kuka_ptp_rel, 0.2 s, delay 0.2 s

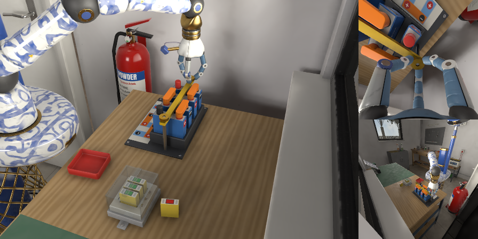R joints -20 50 32 60 -24 75 -47, 538 347 136, 0 0 -100, -9 100 0, 22, tips 0 -20 145, 15 10 145, -16 11 145. Torso joints 481. Base. Camera 824 -586 692, -26 75 -61, 94 33 0

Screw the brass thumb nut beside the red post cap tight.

PTP_REL {A1 -2.22, A2 -0.64, A3 -4.82, A4 -0.16, A5 4.02, A6 -0.53, A7 21.70}
GRIP(7.2)
